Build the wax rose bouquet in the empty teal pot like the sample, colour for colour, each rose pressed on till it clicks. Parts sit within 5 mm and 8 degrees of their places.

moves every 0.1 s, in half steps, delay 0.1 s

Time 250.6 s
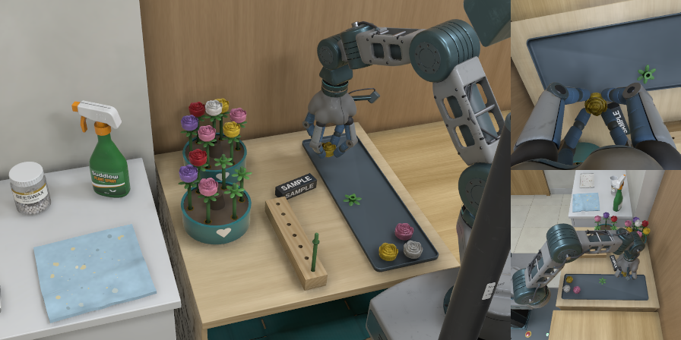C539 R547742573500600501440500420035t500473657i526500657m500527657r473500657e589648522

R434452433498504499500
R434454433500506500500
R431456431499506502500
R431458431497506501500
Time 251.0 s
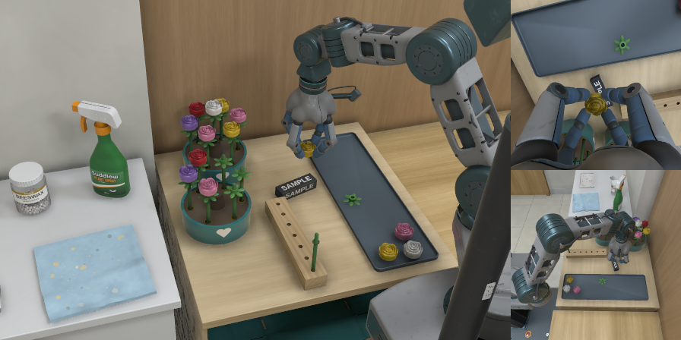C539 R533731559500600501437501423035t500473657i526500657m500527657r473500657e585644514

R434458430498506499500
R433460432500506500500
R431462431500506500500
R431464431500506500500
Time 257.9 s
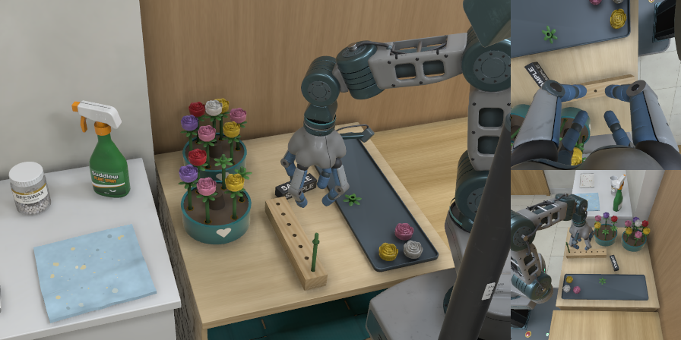C539 R536724510499600501440500420051t500465658i535500658m500535657r466500657e601632490

R593542481498490499500
R593544481498492499500
R590544482500492500500
R588546481500492500500
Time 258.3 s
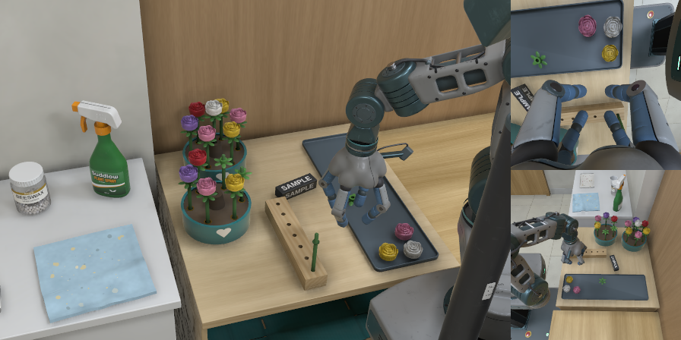C539 R556733506500600500445500416051t500465658i535500658m500535657r466500657e616631487

R583546482498492499500
R562540487
R542532492
R521518495501500498500e501502491
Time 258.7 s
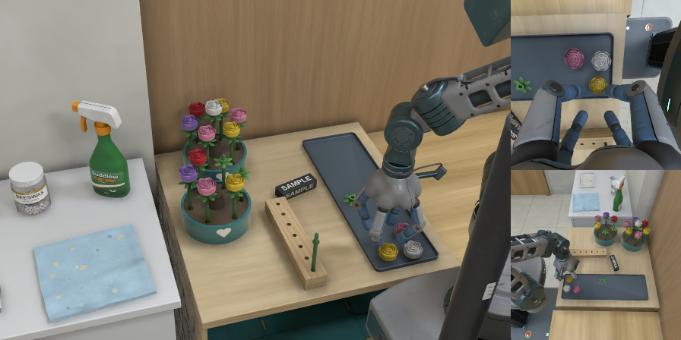C539 R573743502499600500450499414051t500465658i535500658m500535657r466500657e625631484

hold
R501500498
hold
hold
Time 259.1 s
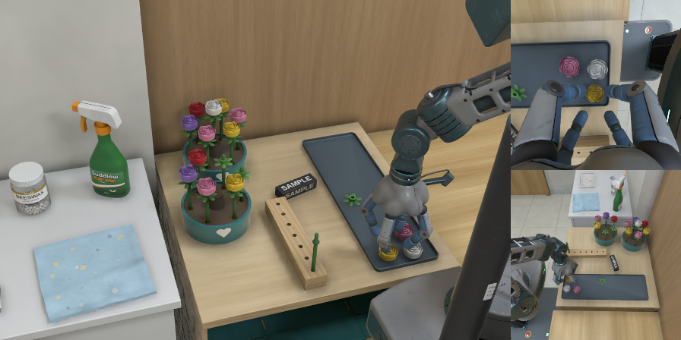C539 R576745502500600500450500413051t500465658i535500658m500535657r466500657e626631483

hold
R499516502
R498532503
R499542502e467512506
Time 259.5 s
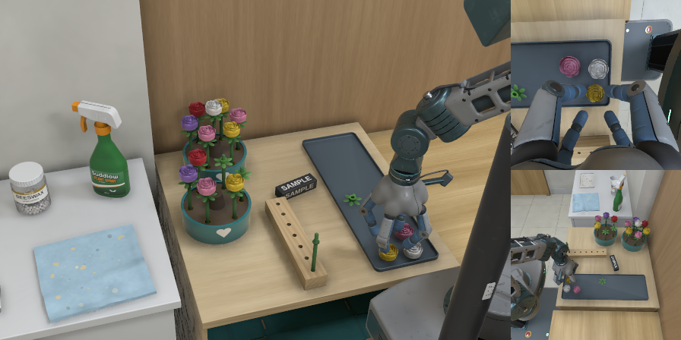C539 R576746502500600500450500414051t500465658i535500658m500535657r466500657e624631484

R500540500e472516502
R501530498e479512502
R500518500e489508502
R500508500
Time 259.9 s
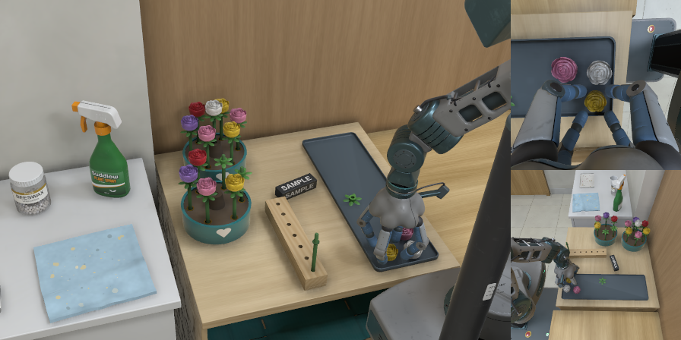C539 R576754502500600500450500414051t500465658i535500658m500535657r466500657e618633485

hold
hold
Rt500506500i493500500m500494500r506500500
Rt500512500i487500500m500488500r512500500
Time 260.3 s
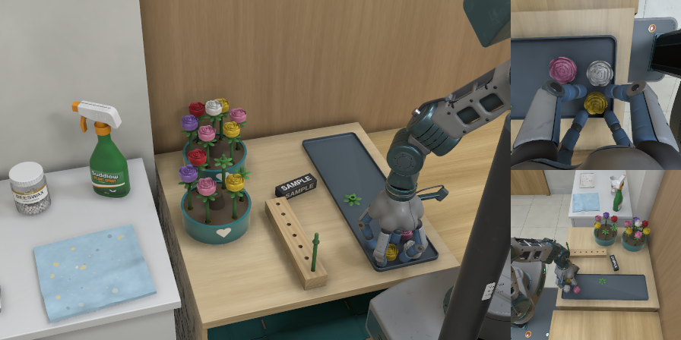C539 R576755502500600500450500414051t500465658i535500658m500535657r466500657e618634485

Rt500512500i487500500m500488500r512500500
Rt500502499i497500499m500498499r502500499
Rt500504497i492500495m500493496r507500496
Rt500508495i486500492m500487493r513500493
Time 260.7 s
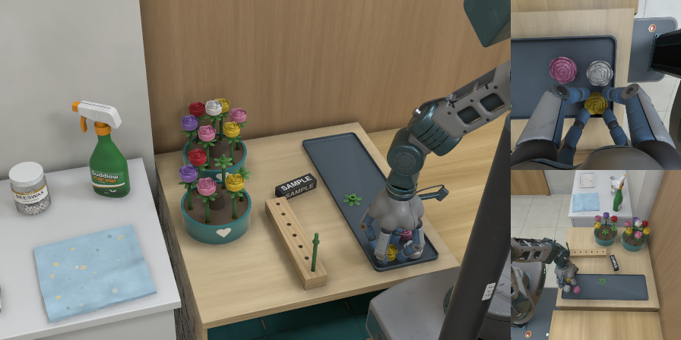C539 R576755502500600500450500414037t500473659i528500659m500528659r472500659e618634485

Rt500509495i485500492m500485493r515500493
Rt500509496i485500494m500486494r514500494
Rt500508497i486500494
hold
hold
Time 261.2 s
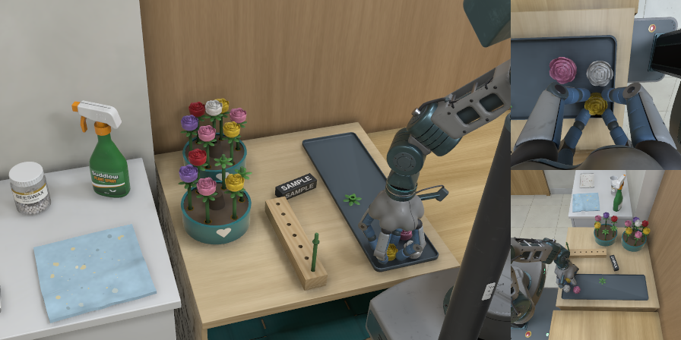C539 R576755502500600500450500414035t500473656i527500657m500527657r473500657e618634485

R500490500
R500478500
R500466500
R495458504
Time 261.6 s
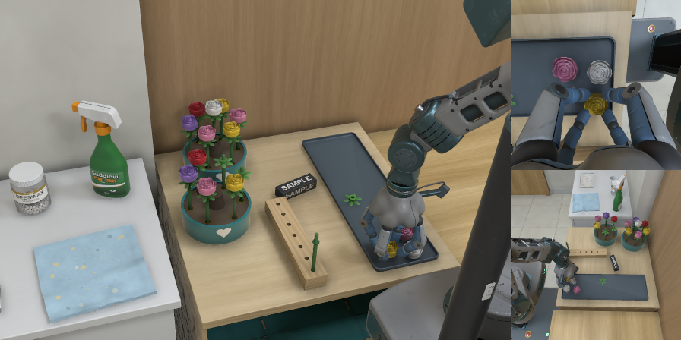C539 R576752502500600500450500414035t500473656i527500657m500527657r473500657e619633484

R471454514500498500500
R443452526500496500500
R423452534498494499500
R417454540498494499500
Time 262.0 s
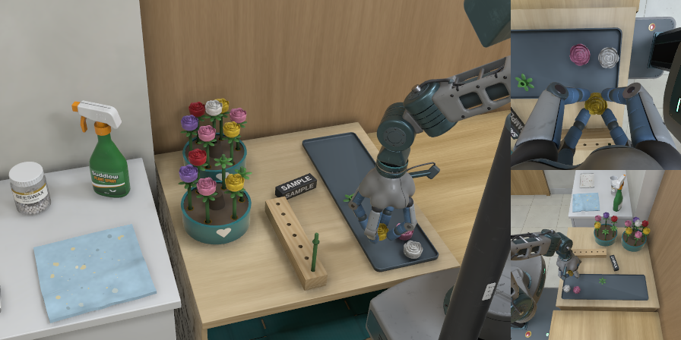C539 R568742506500600500451500413035t500473656i527500657m500527657r473500657e622632484

R414458540500492500500
R411460541502492501500
R411460541502492501500
R411460541500492500500
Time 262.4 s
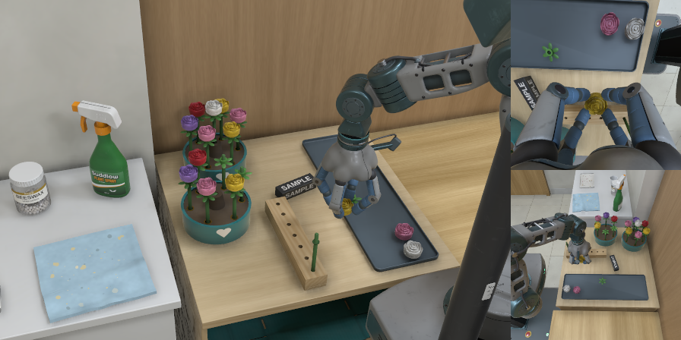C539 R549733515500600500456500410035t500473656i527500657m500527657r473500657e610634490

R411462541500490500500
R411464541502490501500
R410466542502490501500
R410468542502492501500
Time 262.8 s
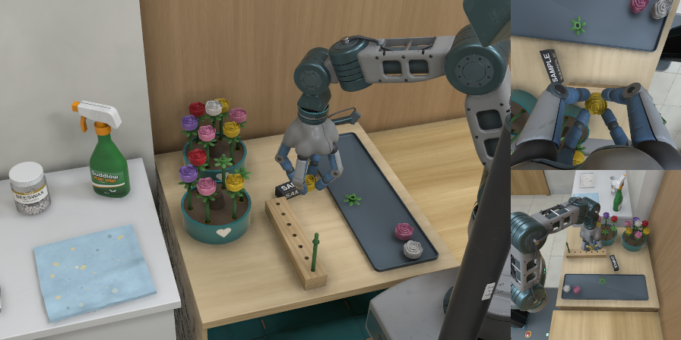C539 R530724523500600500463500407035t500473656i527500657m500527657r473500657e595637497

R408470541500492500500
R408470541502492501500e416538530
R407472543502492501500
R407476543502492501500
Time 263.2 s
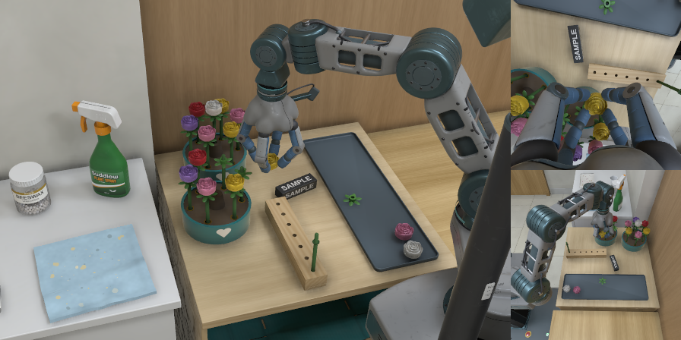C539 R510718533501600500469500405035t500473656i527500657m500527657r473500657e578644503

R406484542502492501500
R412494539502494501500
R435510531
R459522520
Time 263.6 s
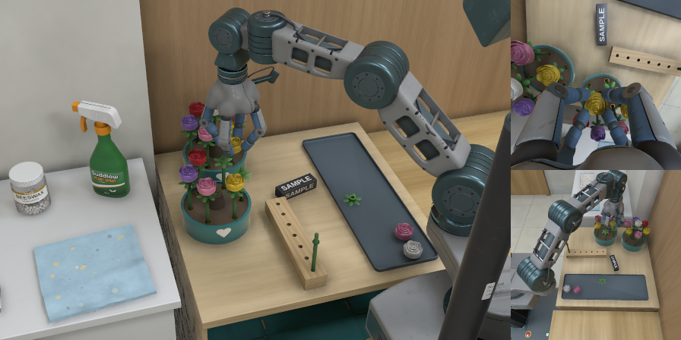C539 R491715541501600500474500404035t500473656i527500657m500527657r473500657e557653509

R482516509
hold
hold
hold
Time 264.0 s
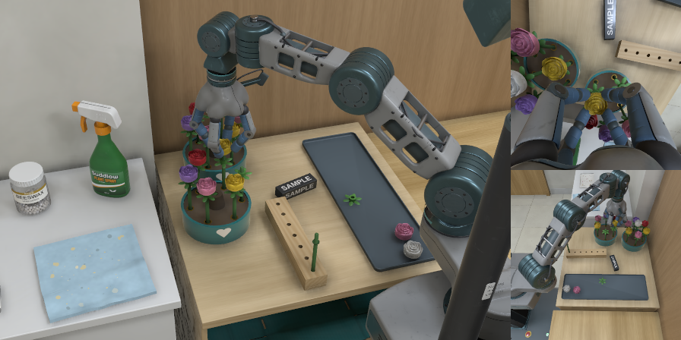C539 R487718543500600500474500404035t500473656i527500657m500527657r473500657e551657510

R500500500
R500502500
R500506500
R500508500
R501510498
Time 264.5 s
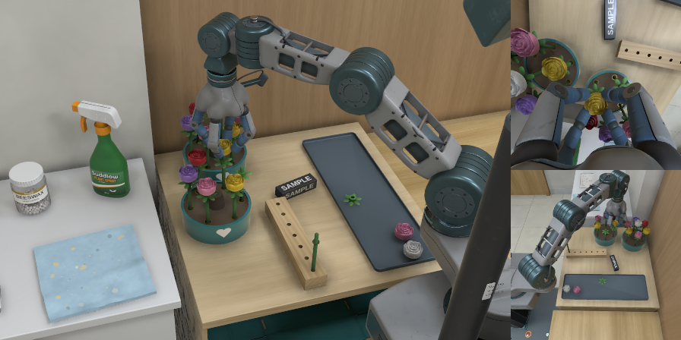C539 R487718543500600500474500404035t500473656i527500657m500527657r473500657e551657510

R501512498
R500512500
R500510500
R500506500
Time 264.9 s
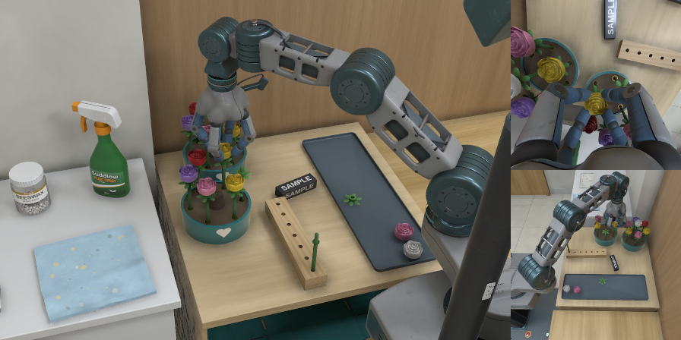C539 R487721543500600500474500404035t500473656i527500657m500527657r473500657e552657510

hold
R499506502
R500510500
R502512501
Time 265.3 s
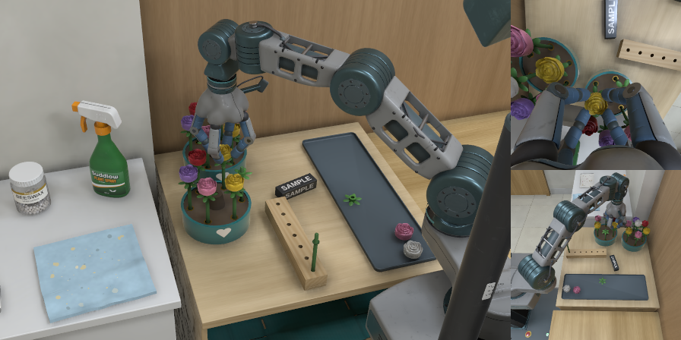C539 R487722543500600500474500404035t500473656i527500657m500527657r473500657e551658510

R502512501
R502514501
hold
R500500500
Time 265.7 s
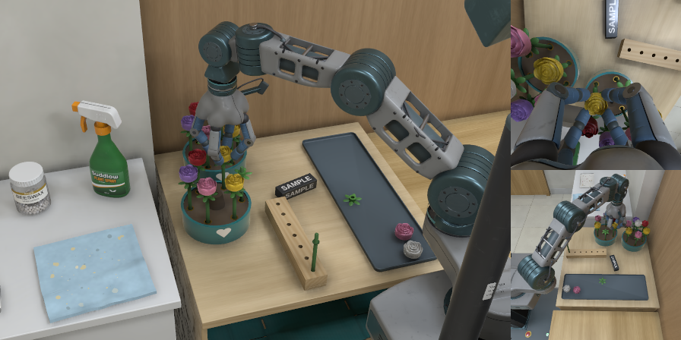C539 R487723543500600501474500404035t500473656i526500657m500527657r473500657e552658510

hold
hold
Rt500507498m500486494r514499494
hold
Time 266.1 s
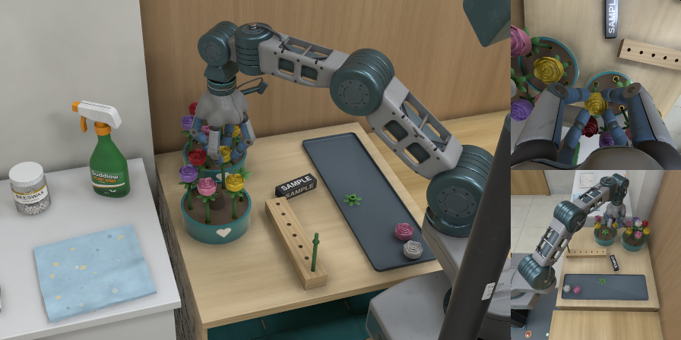C539 R487723543500600500474500404035t500473656i527500657m500527657r473500657e551658510

hold
Rt500506498i490499496m500490496r511499495
Rt500502500i497500499m500496499r504500499
Rt500499500i501500500m500501500r499500500
Rt500497500i503500500m500503500r497500500
Rt500495500i504500500m500505500r495500500
hold
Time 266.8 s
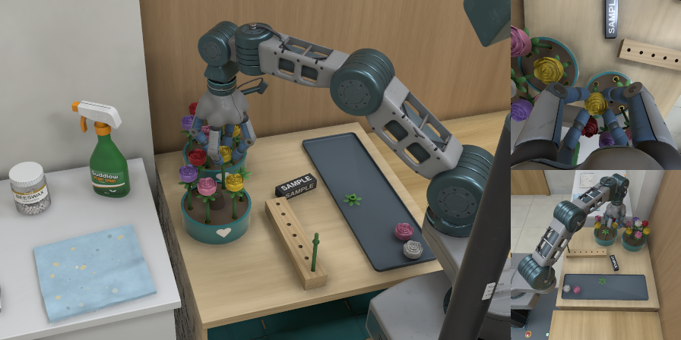C539 R487723543500600500474500404040t500471657i529500657m500530657r471500657e551658510

Rt500497500i503500500r497500500
Ri503500500r498500500
Rt500499500m500501500
Rt500499500r499500500
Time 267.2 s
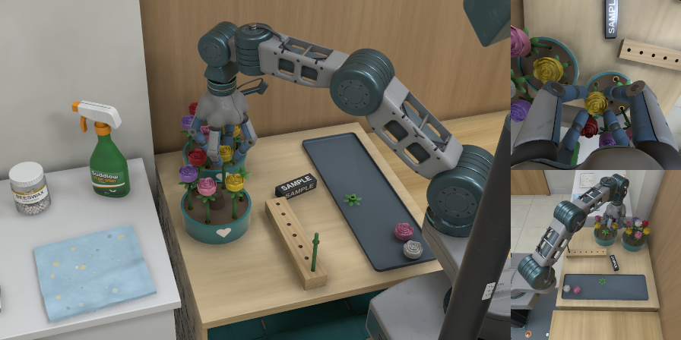C539 R487723543500600500474500404047t500467657i533500657m500533657r467500657e551658510

hold
Rm500501500
hold
Rt500499500i501500500r499500500
R502490501
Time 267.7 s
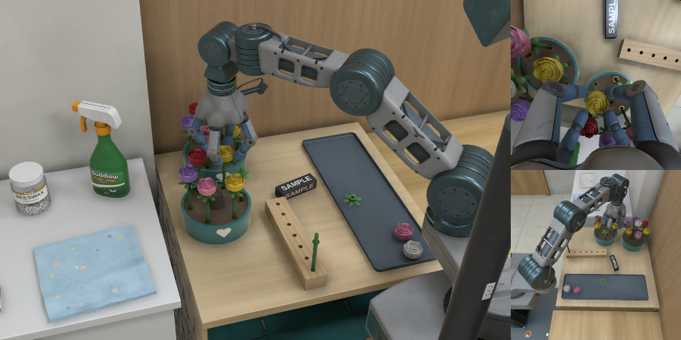C539 R487723543500600500474500404049t500466657i534500657m500534657r466500657e551658510

R502478501
R500468500
R505464496
R533464491e530462489
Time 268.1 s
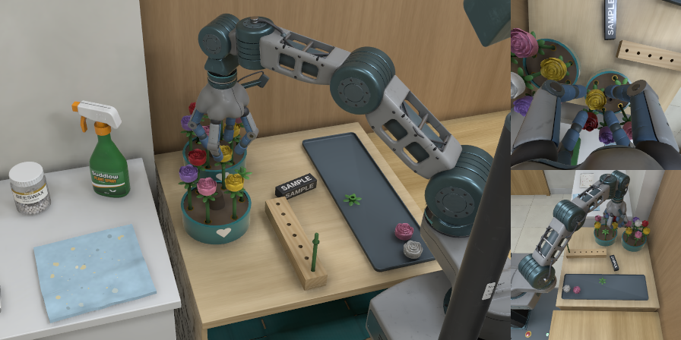C539 R487718543500600500474500404050t500465657i535500657m500534657r466500657e551657510

R567470483500502500500e566446485
R591486478500506500500e592448483
R601506473498508499500e600452482
R604520472498508499500
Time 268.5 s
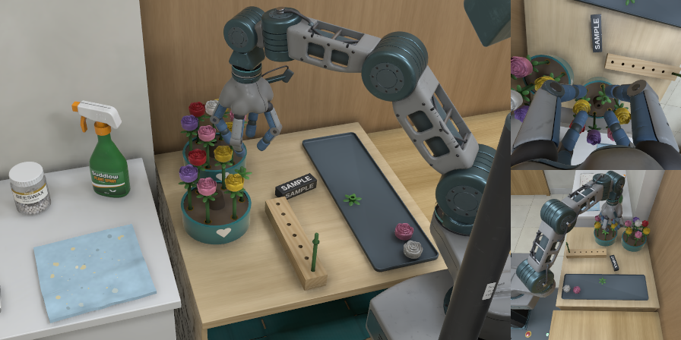C539 R502714539500600501471501404050t500465657i535500657m500534657r465500657e564647507

R604524472498508499500
R605526475498508499500
R603528474498508499500
R603532474498508499500
